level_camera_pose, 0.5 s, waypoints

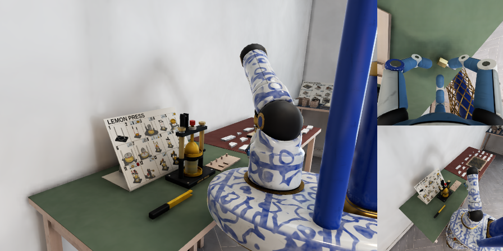R 345 463 1140, 0 100 1, 74 1 -67, 36, tips 0 -26 133, 23 13 133, -22 13 133. Base. Camera 493, 1 24 97, 100 -2 0
R586616535500600501574501433036t500500500i500500500m500500500 B500500500

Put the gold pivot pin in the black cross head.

R586623535500600501574501433036
